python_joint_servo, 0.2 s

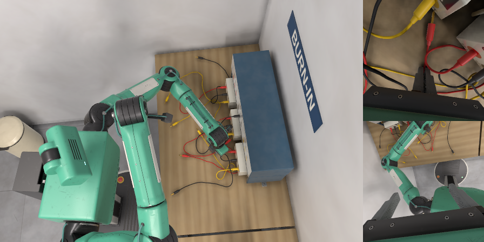R joints 128 -1 -60 83 -53 103 -83, 314 147 650, -3 26 -97, 11 -96 -26, 110. L joints 58 47 -75 100 67 -84 92, 564 254 12, 0 -1 -100, 66 -75 1, 2. Torso joints 706. Base. Camera 529 -247 1611, -9 38 -92, 100 5 -8
right.servo_j([2.229, -0.019, -1.039, 1.443, -0.929, 1.794, -1.449])
right.gripper.move(0.110)
left.servo_j([1.005, 0.817, -1.311, 1.737, 1.175, -1.465, 1.608])
left.gripper.move(0.002)
torso.move(0.706)
base.move(0.000, 0.000, 0.000)

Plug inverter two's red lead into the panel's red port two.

right.servo_j([2.230, -0.020, -1.038, 1.443, -0.929, 1.794, -1.448])
left.servo_j([1.006, 0.819, -1.307, 1.764, 1.176, -1.476, 1.629])
left.gripper.move(0.000)
